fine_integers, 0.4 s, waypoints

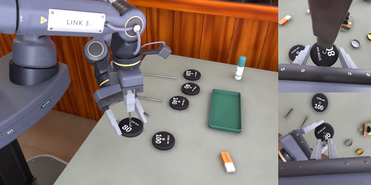R 478 79 181, 0 -1 -100, 69 -73 1, 14. L 478 80 106, 67 -36 -65, -48 -88 0, 69. Camera 765 -372 628, -39 69 -61, 88 48 -2
47818,7945,18126,29132,11564,-22,1438,47820,8013,10574,25939,-6543,12027,6937

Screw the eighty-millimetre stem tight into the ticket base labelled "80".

47822,8010,18133,29155,11511,-21,38,47802,8014,10644,25926,-6541,12044,5930
